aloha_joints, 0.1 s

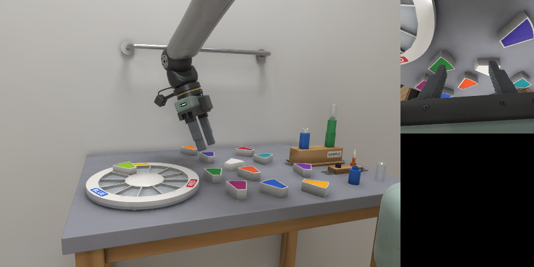R joints -39 61 -25 67 12 75 145, 578 230 854, -23 -29 -93, 80 -61 -1, 64. Torso joints 521. Camera -70 452 1009, 94 -30 -19, -30 -95 2
[-0.689, 1.063, -0.430, 1.166, 0.202, 1.314, 2.536, 0.58, 0.521]

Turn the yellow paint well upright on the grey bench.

[-0.611, 1.200, -0.469, 0.977, 0.223, 1.572, 2.682, 0.58, 0.521]
